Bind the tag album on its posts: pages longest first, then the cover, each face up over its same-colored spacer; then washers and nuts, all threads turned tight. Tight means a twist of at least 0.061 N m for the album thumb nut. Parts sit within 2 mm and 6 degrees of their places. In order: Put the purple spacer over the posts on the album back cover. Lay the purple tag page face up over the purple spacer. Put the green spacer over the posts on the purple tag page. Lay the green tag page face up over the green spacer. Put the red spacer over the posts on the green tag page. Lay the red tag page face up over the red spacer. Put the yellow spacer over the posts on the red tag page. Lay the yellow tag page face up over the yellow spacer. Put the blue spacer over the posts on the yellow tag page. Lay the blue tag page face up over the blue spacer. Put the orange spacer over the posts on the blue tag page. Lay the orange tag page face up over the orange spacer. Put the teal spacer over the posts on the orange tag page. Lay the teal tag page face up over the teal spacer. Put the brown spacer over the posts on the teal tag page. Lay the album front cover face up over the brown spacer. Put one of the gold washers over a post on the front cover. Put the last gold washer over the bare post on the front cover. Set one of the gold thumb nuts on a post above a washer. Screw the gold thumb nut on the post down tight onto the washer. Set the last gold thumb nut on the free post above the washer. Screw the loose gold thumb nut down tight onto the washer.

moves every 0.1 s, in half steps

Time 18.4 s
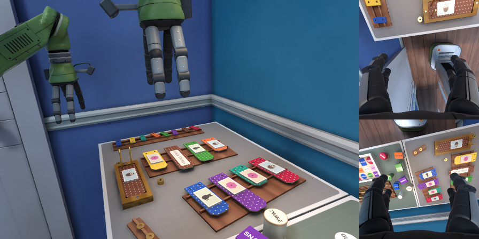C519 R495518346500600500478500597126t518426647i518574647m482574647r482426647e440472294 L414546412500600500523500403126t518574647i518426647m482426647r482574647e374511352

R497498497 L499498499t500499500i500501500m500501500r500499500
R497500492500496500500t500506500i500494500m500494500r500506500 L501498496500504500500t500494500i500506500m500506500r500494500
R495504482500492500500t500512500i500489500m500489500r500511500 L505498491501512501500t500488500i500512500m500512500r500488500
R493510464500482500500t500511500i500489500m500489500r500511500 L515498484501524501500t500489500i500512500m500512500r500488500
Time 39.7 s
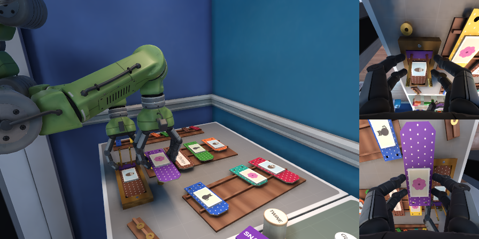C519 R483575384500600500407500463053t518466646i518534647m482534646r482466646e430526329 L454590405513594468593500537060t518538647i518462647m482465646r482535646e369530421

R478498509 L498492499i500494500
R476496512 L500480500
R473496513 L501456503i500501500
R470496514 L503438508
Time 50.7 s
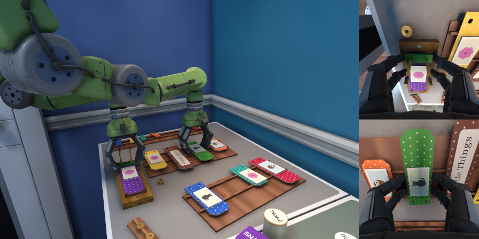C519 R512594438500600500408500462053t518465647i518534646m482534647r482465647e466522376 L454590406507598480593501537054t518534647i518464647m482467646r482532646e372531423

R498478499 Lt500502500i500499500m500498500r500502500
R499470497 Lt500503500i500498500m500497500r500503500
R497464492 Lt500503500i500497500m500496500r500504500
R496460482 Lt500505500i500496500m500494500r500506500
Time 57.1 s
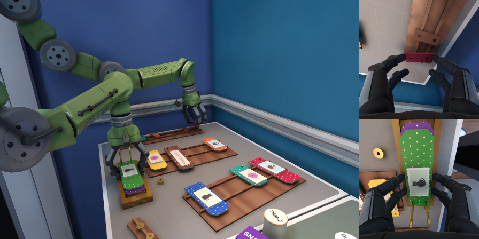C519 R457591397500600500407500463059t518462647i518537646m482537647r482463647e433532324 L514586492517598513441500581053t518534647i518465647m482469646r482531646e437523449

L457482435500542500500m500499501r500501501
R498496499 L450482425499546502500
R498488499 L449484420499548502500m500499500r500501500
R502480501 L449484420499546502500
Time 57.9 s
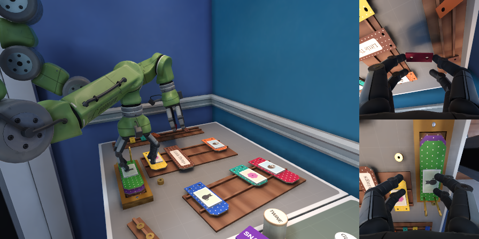C519 R468584397499600500408500462064t518460647i518540646m482540647r482460646e433530328 L494579461521598500502500600053t518534647i518466647m482468646r482532646e413534433

R614500502499496497500 L448484422499546502500t500496499i500506499
R618502502499494497500 L448484422499546502500i500505499
R620502503501494498500e523502534 L446484421499548502500t500497499i500504499e446492473
R621502501501494498500e555490555 L446484421499548502500m500499500r500501500e468494484
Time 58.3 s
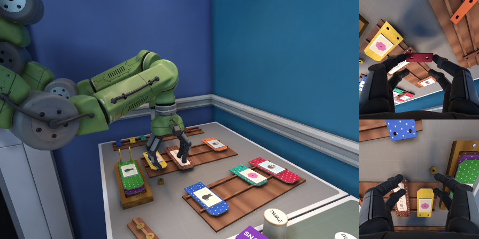C519 R492585398500600501409500458064t518460647i518540646m482540647r482460646e439530339 L483575445520598493534499594052t518534646i518466647m482470646r482530646e401534427

R621502501 L445484423499546502500t500498500i500503500
R620502503498494499500 L443486422500546500500r500502500
R618502502499494497500 L443484422498546499500m500499500
R618500502500494496500 L444484425499546502500m500499500
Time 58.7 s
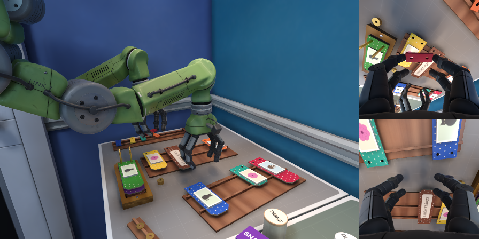C519 R517585398499600500411499455064t518460647i518540646m482540647r482460646e454527350 L472572429517598488562499578053t518534647i518465647m482469646r482531646e391534422

R619500500502496496500 L444484425499546502500
R621500501501494498500 L442484424499546502500m500499500
R620500502 L442484424499546502500
R617500503499494497500e556484522 L445486427499546502500e458472503
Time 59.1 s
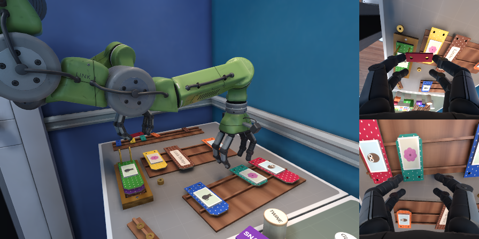C519 R542586398499600500412499452064t518460647i518540646m482540647r482460646e473522358 L461569414512598484584499555053t518534647i518465647m482468646r482531646e381531421

R614500502500494496500e595458530 L455492443497540501500i500503499e477480502
R608500503501494498500e599444530 L465500458497532501500e479488505
R595498503e587440526 L477514470498520499500t500498500e485496503
R571504502501498498500 L483526480
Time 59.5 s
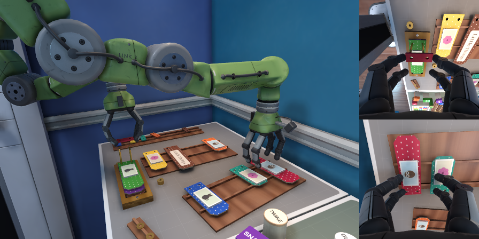C519 R563587398499600500414499449065t518460647i518540646m482540647r482460646e493512364 L455570406508598481593499537053t518534647i518466646m482468646r482531646e375528422

R543506504 L489524490
R520510501 L496516496i500502500
L498508499
hold
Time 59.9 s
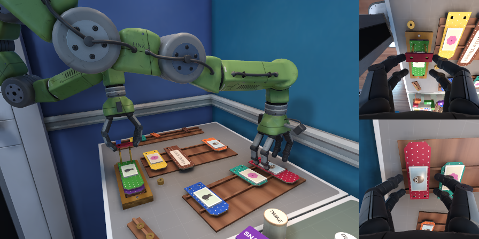C519 R567588398499600500414499449065t518460647i518540646m482540647r482460646e499508366 L454573405508598481593500537053t518534647i518465647m482468646r482531646e374530423

R497498501
hold
hold
hold
R497506501t500502500i500497500m500497500r500503500 L498506499
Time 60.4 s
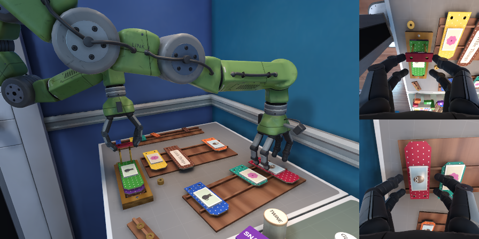C519 R567589399500600500414500449064t518460647i518540646m482540647r482460646e499509366 L454573405508598481593499537053t518534647i518465647m482468646r482531646e374530423

R497514501501498498500t500504500i500494500m500494500r500506500 L496514498
R497520501t500502500i500497500m500497500r500503500 L496520498
R497522501i500501500m500501500r500499500 L498522499
R498518499t500499500 L498518499
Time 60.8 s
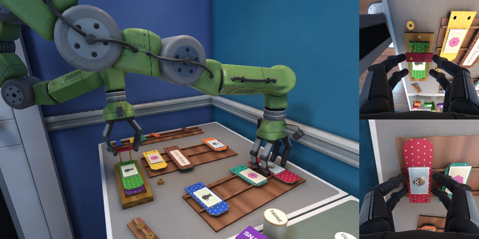C519 R567593399500600500415500448059t518462647i518537646m482537647r482463647e499509366 L454577405508598481593500537053t518534647i518465647m482468646r482531646e373531423

R498514499 L497512501
L497506501
hold
hold
L498498499
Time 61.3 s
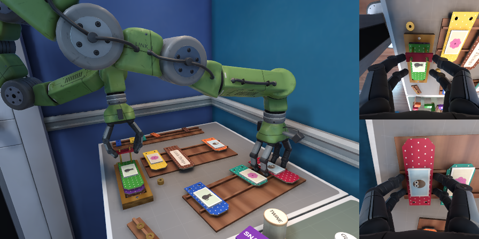C519 R567594399500600500415500448061t518462647i518538646m482539647r482462646e500510367 L454578405508598481593499537053t518534647i518465647m482468646r482531646e373532423

Rt500503500i500497500m500497500r500503500 L498500499
Rt500502500 L498510499500502500500
Rt500503500i500495500m500495500r500505500 L498524499
Rt500503500 L498538499
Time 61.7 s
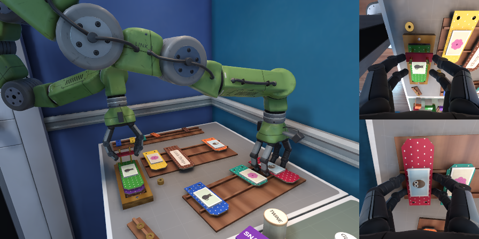C519 R567594399500600500415501448055t518464647i518535646m482535647r482465647e500510367 L454582405508598480593500536053t518534647i518465647m482468646r482531646e373532423

Rt500503500i500496500m500496500r500504500 L498544499
L498536499
Rm500497499 L497522501
L497510501
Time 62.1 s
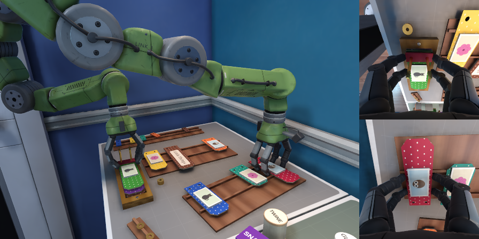C519 R567594399500600500415501448053t518465647i518534647m482534647r482465647e500510367 L454588405508598480593500536053t518534647i518465647m482468646r482531646e372534423

hold
hold
hold
R498492499 Lt500499500i500501500
R496484498 Lt500499500i500501500
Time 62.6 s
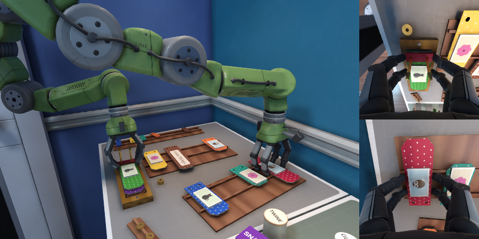C519 R567594399500600500415500448053t518465647i518534647m482534646r482465647e500510367 L454589405508598480593500536053t518534647i518465647m482468646r482531646e372534423

R491470500 Lt500501500i500499500m500499500r500501500
R480462499 Lt500502500i500498500m500498500r500502500
R453466499498502499500 Lt500503500i500497500m500497500r500503500
R426476496 Lt500503500i500497500m500496500r500504500
